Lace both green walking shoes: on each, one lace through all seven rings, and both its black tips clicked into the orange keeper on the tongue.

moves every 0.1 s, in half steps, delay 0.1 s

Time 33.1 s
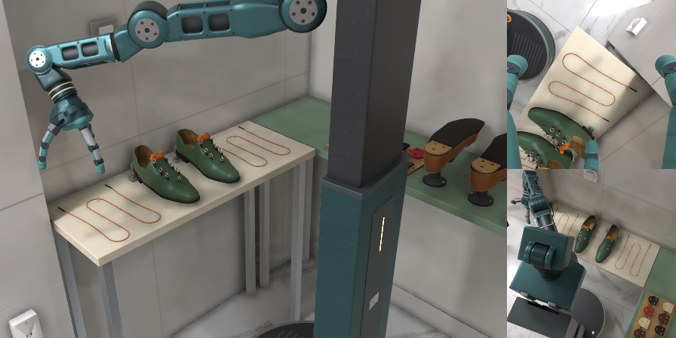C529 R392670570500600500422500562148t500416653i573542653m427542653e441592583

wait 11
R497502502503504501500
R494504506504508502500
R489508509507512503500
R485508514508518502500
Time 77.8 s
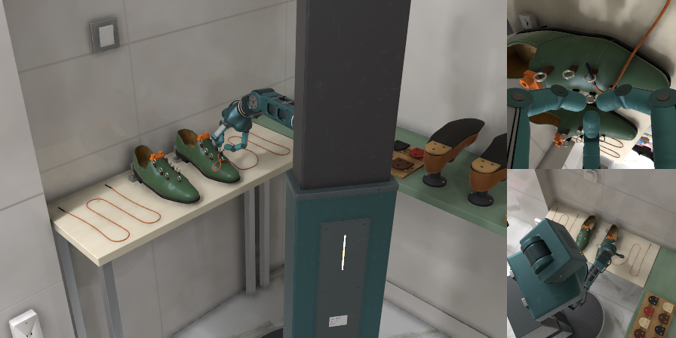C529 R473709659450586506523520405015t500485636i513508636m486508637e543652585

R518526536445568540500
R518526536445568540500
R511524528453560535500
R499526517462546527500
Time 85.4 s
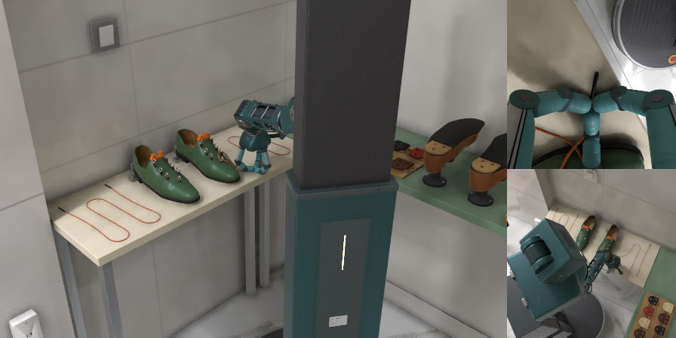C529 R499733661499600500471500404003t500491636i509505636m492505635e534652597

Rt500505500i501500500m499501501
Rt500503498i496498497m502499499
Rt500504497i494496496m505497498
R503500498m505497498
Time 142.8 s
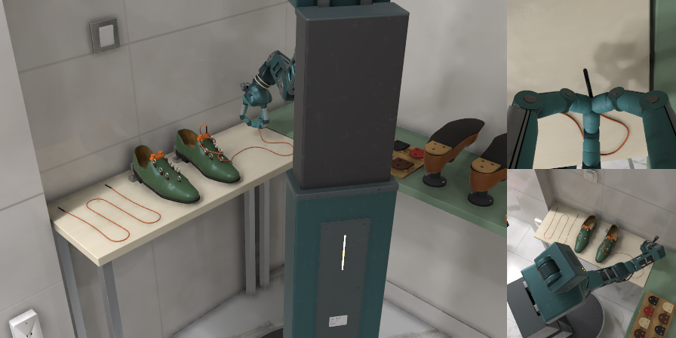C529 R501720719500600500600500503000t500493638i507504637m493504636e529656654

R500448500i493496494e501454502
R501454502e501452502
R501456502e501452502
R500454500e500454500
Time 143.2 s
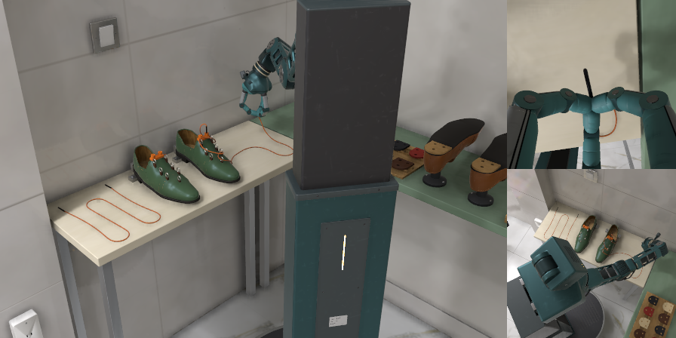C529 R501709718500600500600500503000t500493638i507504637m493504636e529647654

R500452500t500507495i492496494m506497495e500454500
R499454498e500454500
R500456500e500454500
R500456500e500454500
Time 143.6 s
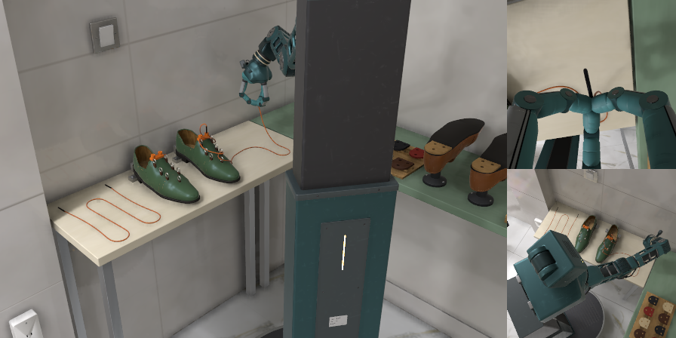C529 R501700718500600500600500503000t500493638i507504637m493504636e529638654

R500456500e501454502
R500458500e501454502
R500464500i492495493m506496495e501454502
R500476500e501464502
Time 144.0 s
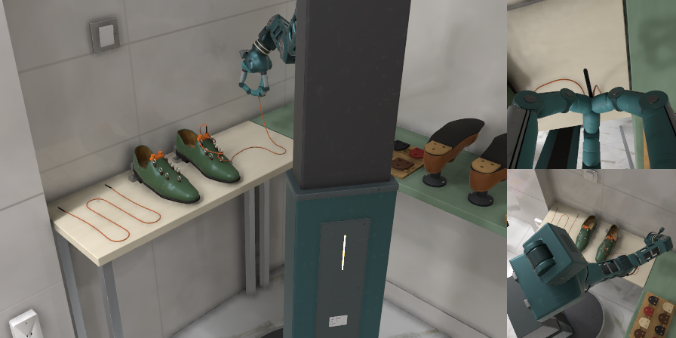C529 R501691718500600500600500503000t500493638i507504637m493504636e529628654

Ri491495493
Rt500508495m507496495
hold
hold
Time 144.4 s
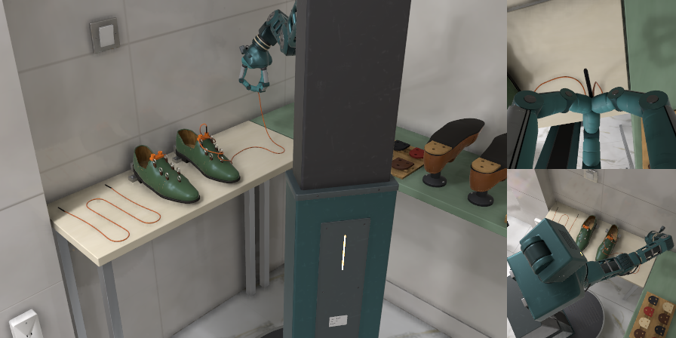C529 R501688718500600500600500503000t500493637i507504637m493504636e529623654

R500498500m507496494
R500498496500498500500
R496496486502492499500
R487500473503482498500
R476514449508466495500
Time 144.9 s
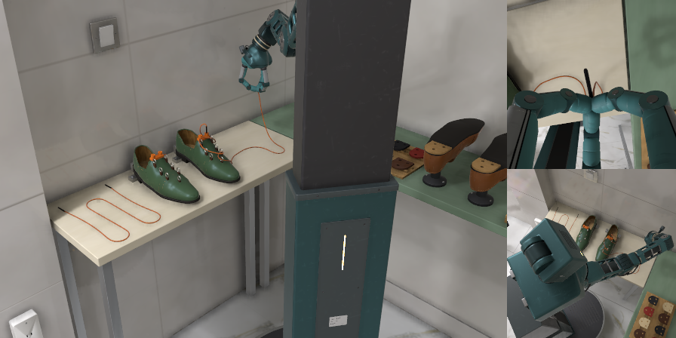C529 R501688717500600500600500505000t500493638i507504638m493504636e529625653

R468530428512452492500
R463538414512446492500
R462538412513444494500
R462540412513444491500
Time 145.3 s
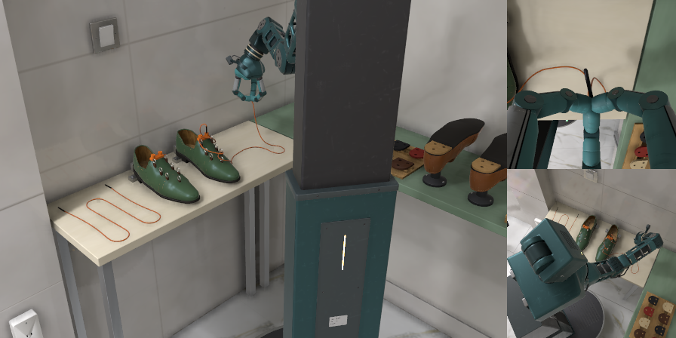C529 R495693705503600508594494534000t500493638i507504637m493504636e526634642

R464540411513444491500
R465538413513444491500
R465536413515444490500
R462536412515444490500
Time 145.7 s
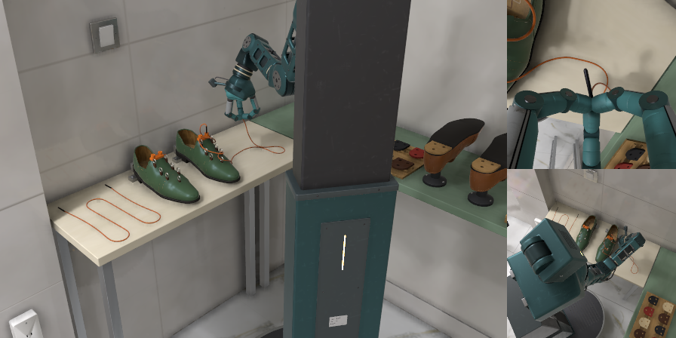C529 R488701687503598520573484567000t500493638i507504638m493504636e524643626

R464536411515444490500
R466536415512446490500
R469536422512450490500
R474532445510464493500
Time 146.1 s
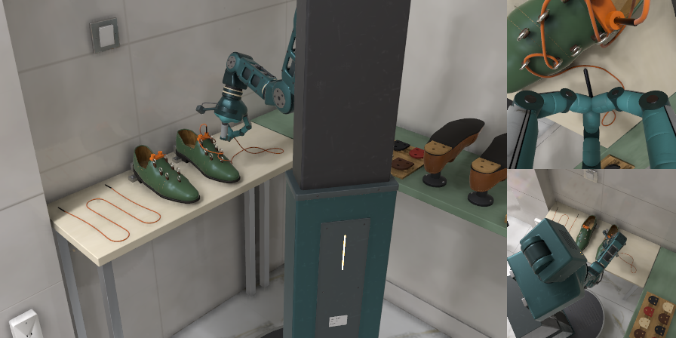C529 R480708669500595531540471587000t500493638i507504638m493504636e525649612

R482524469507478496500
R490514488
hold
R500500500498500501500
